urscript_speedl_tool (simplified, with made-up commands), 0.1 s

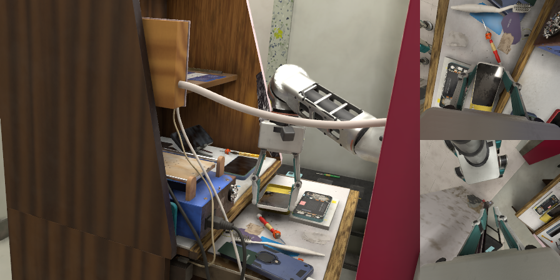R 713 76 958, 1 100 1, -88 1 -48, 20. L 177 386 883, -3 99 -13, -96 1 28, 71. Camera 387, 2 28 96, 100 -7 0

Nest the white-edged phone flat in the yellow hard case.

right: speedl(in_tool([0.000, 0.000, 0.000, 0.00, 0.00, 0.00]), a=5)
right: rq_move(219)
left: speedl(in_tool([-0.078, 0.003, 0.002, 0.00, -0.09, 0.00]), a=5)
left: rq_move(147)
